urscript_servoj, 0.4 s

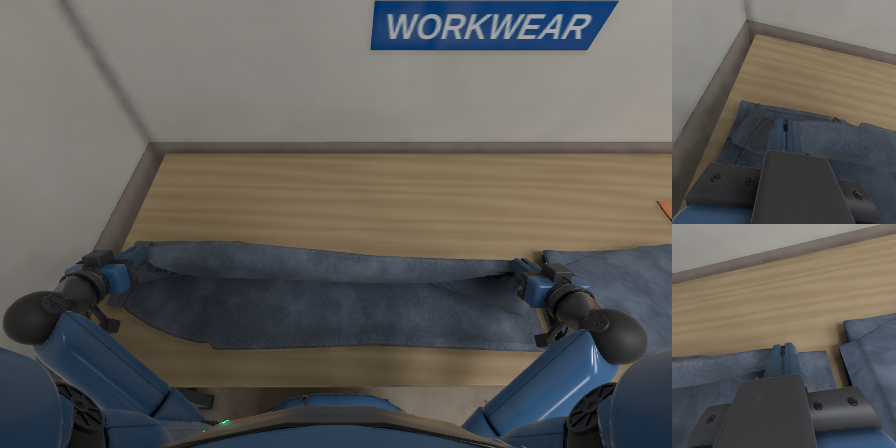R joints 51 -13 140 39 -87 -38, 405 -393 948, 80 0 -60, 0 -100 -1, 5. L joints 52 -5 134 40 -89 -38, 430 430 955, 80 -1 -59, 0 -100 1, 5. Torso joints 620. Base. Head 0 55. Camera 103 0 1535, 57 0 -82, 0 -100 0
servoj([0.8854, -0.2306, 2.4382, 0.6757, -1.5190, -0.6690]) # right
rq_move(241) # right
servoj([0.9036, -0.0923, 2.3350, 0.6896, -1.5557, -0.6575]) # left
rq_move(242) # left
set_torso([0.620])
set_base([0.000, 0.000, 0.0000])
set_head([0.0000, 0.9583])

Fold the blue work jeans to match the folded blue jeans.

servoj([0.8929, -0.2326, 2.4438, 0.6767, -1.5189, -0.6732]) # right
rq_move(255) # right
servoj([0.9110, -0.0944, 2.3414, 0.6921, -1.5570, -0.6613]) # left
rq_move(255) # left
set_base([-0.003, 0.000, 0.0000])
set_head([0.0020, 0.9585])
